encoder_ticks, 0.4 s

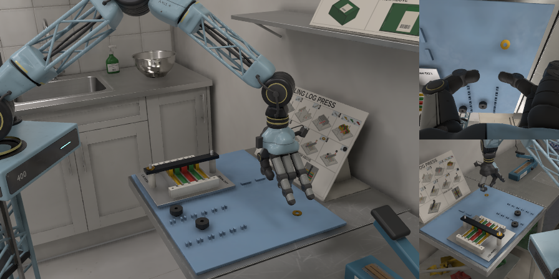R joints -35 51 -28 85 28 51 50, 789 228 904, -1 0 -100, 62 -79 -1, 36, tips 0 -31 158, 30 122 159, 0 29 160, -30 122 159. Torso joints 523. Camera 896 -881 1489, -24 90 -37, 97 24 -4
1651,2634,1732,3013,2365,2633,2617,36,0,-31,158,30,122,159,0,29,160,-30,122,159,523

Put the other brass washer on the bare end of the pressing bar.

1697,2729,1738,2886,2385,2658,2611,36,0,-31,158,30,126,155,0,29,160,-30,125,157,523
